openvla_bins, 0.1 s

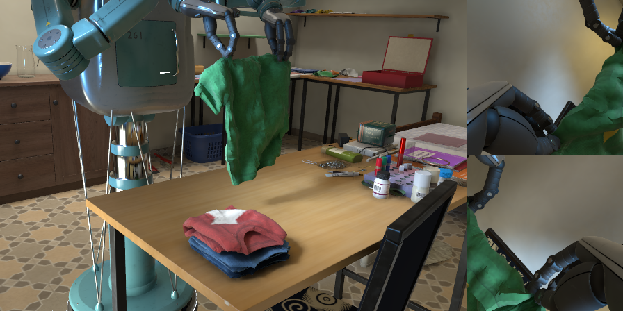R -18 -229 985, 23 96 13, 85 -13 -51, 0, tips 14 48 121, 26 52 124, 4 56 124. L 116 -247 1104, 8 100 0, -37 3 93, 0, tips 18 -43 122, 22 -57 125, 5 -55 123. Base. Camera 440, 4 -96 -28

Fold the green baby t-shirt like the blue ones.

128 128 128 128 128 128 0 128 128 128 128 128 128 128 128 128 128 128 128 128 128 128 0 128 128 128 128 128 128 128 128 128 134 148 129
